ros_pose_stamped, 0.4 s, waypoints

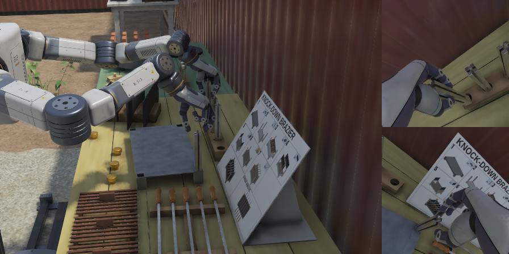R 665 -203 192, 2 -1 -100, 100 -1 2, 36, tips 15 21 124, 24 72 125, 6 72 125, -10 40 66, -21 39 60. L 757 162 168, 1 1 -100, -100 0 -1, 15, tips 15 -31 124, 24 -60 126, 7 -61 125, -10 -41 58, -21 -41 52. Base. Camera 501 -1454 732, 11 91 -39, 99 -12 -2
right_pose: {position: {x: 0.6647, y: -0.2033, z: 0.1915}, orientation: {x: 0.709, y: 0.705, z: 0.004, w: 0.010}}
right_gripper: {position: 0.0361}
right_thumb: {thumb_x: 0.0150, thumb_y: 0.0213, thumb_z: 0.1244}
right_index: {index_x: 0.0241, index_y: 0.0724, index_z: 0.1255}
right_middle: {middle_x: 0.0064, middle_y: 0.0723, middle_z: 0.1251}
right_ring: {ring_x: -0.0101, ring_y: 0.0399, ring_z: 0.0659}
right_little: {little_x: -0.0212, little_y: 0.0388, little_z: 0.0597}
left_pose: {position: {x: 0.7567, y: 0.1620, z: 0.1676}, orientation: {x: -0.708, y: 0.707, z: -0.001, w: 0.006}}
left_gripper: {position: 0.0147}
left_thumb: {thumb_x: 0.0153, thumb_y: -0.0311, thumb_z: 0.1244}
left_index: {index_x: 0.0241, index_y: -0.0602, index_z: 0.1256}
left_middle: {middle_x: 0.0069, middle_y: -0.0612, middle_z: 0.1253}
left_ring: {ring_x: -0.0097, ring_y: -0.0405, ring_z: 0.0579}
left_little: {little_x: -0.0214, little_y: -0.0406, little_z: 0.0520}
base: {forward: 0.0000, left: 0.0000, turn_left: 0.000}

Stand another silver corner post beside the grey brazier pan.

right_pose: {position: {x: 0.6070, y: -0.2417, z: 0.2354}, orientation: {x: 0.645, y: 0.764, z: 0.004, w: 0.005}}
right_thumb: {thumb_x: 0.0151, thumb_y: 0.0213, thumb_z: 0.1244}
right_index: {index_x: 0.0241, index_y: 0.0728, index_z: 0.1255}
right_middle: {middle_x: 0.0064, middle_y: 0.0722, middle_z: 0.1252}
right_ring: {ring_x: -0.0102, ring_y: 0.0398, ring_z: 0.0660}
right_little: {little_x: -0.0209, little_y: 0.0387, little_z: 0.0597}
left_pose: {position: {x: 0.6744, y: 0.1567, z: 0.1752}, orientation: {x: -0.722, y: 0.691, z: 0.002, w: 0.031}}
left_gripper: {position: 0.0000}
left_thumb: {thumb_x: 0.0173, thumb_y: -0.0493, thumb_z: 0.1179}
left_index: {index_x: 0.0221, index_y: -0.0498, index_z: 0.1223}
left_middle: {middle_x: 0.0056, middle_y: -0.0529, middle_z: 0.1213}
left_ring: {ring_x: -0.0102, ring_y: -0.0423, ring_z: 0.0558}
left_little: {little_x: -0.0214, little_y: -0.0415, little_z: 0.0511}
base: {forward: 0.0001, left: -0.0002, turn_left: 0.000}
